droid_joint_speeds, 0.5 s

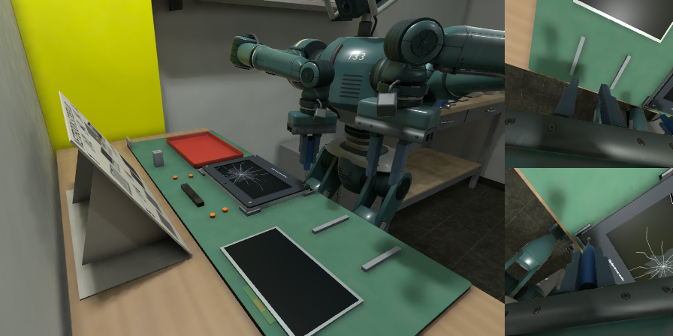R joints 100 -8 -96 89 -81 83 -153, 338 133 108, 1 0 -100, 94 -35 1, 17. L joints 131 74 -121 108 -77 95 -139, 397 378 181, 0 0 -100, 15 -99 0, 30. Torso joints 384. Base. Camera 834 639 392, -49 -77 -41, -84 53 2

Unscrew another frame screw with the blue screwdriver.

[0.10, 0.00, -0.02, 0.00, 0.10, -0.03, 0.94, 1.00, 0.00, 0.00, 0.00, 0.01, 0.00, 0.00, 0.00, 0.73, 0.002, 0.000, 0.000, 0.000]
